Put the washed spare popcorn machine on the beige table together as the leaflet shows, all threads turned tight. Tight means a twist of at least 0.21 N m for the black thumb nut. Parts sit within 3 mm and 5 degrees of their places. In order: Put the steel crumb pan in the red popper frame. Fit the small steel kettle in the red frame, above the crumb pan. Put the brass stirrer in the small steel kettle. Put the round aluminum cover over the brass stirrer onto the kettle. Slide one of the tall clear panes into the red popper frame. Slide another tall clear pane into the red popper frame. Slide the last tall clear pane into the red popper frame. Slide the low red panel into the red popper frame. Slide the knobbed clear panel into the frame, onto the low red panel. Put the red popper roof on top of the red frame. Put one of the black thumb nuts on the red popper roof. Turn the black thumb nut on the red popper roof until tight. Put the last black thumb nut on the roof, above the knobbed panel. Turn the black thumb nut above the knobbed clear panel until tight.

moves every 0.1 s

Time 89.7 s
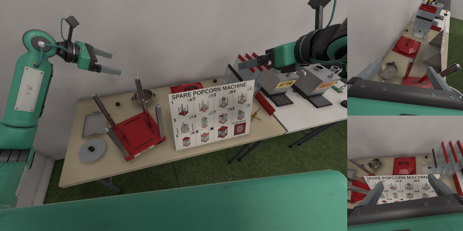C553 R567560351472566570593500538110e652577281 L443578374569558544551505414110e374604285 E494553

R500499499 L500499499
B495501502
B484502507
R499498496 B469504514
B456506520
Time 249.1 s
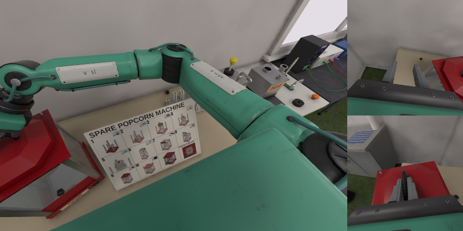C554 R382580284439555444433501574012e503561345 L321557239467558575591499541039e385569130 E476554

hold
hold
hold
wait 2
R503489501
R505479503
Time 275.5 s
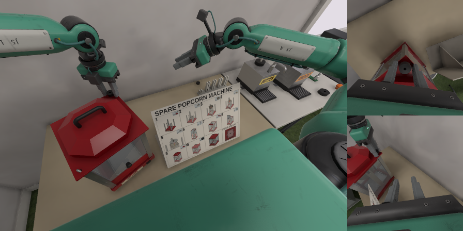C554 R503577368420557516520501598030e633553324 L440595343500600499600500496036e380515277 E476554

L500499498500445500500
L500499498500445500500
L499499499500445500500
L499499499500448501500e513484500
L500499499500460500500
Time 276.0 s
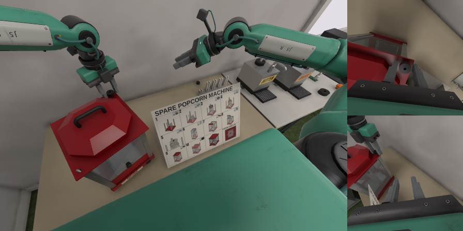C554 R503576368420558516520501598030e633553324 L440595343500600499559501581036e385506276 E476554

L500498499500475500464
L499499498500496500500
L499499498500514500500
L499500499501532500500
L499500499501545500500
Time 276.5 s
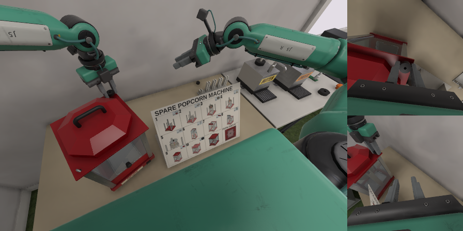C554 R503576368420557516520501598030e633553324 L440594342500600499566501575026e385506276 E476554

L499500499500551500500
L500500499500552500500e492515503
L500500499500552500500
L500500499500553500500
L500500499500552500500
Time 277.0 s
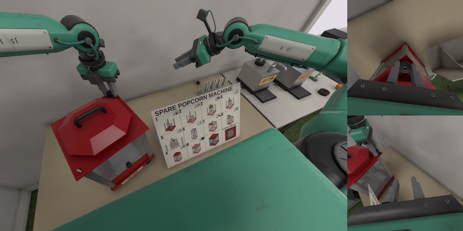C554 R503576368420557516520501598030e633553324 L440595343499600499598500479026e380514277 E476554

L500500499500552500500e495514503
L500500499500552499500
L500500499500553499500
L500500499500552500500e497512503
L500500499500552500500
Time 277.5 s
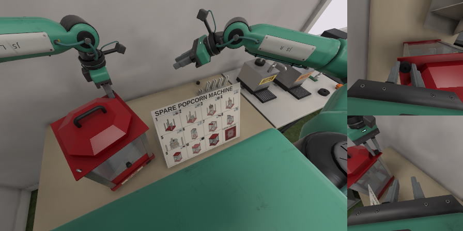C554 R503576368420558516520501598030e633553324 L440595343499600499539500408026e377521277 E476554

L500500499500552499500
L501500499500552499500
L500500498500552500500e499510503
L501500498500551500500
L500500498500552500500
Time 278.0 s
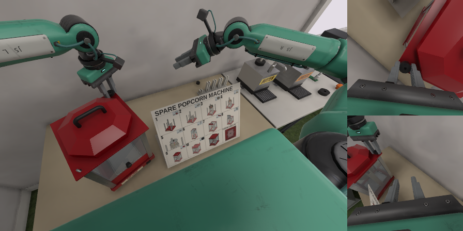C554 R503576368420557516520501598030e633553324 L440594343499600500446499416026e375526278 E476554

L500500498500552499500
L500500498499552500500e499508502
L500500498500552500500
L500500498500551500500
L500500498500552500500
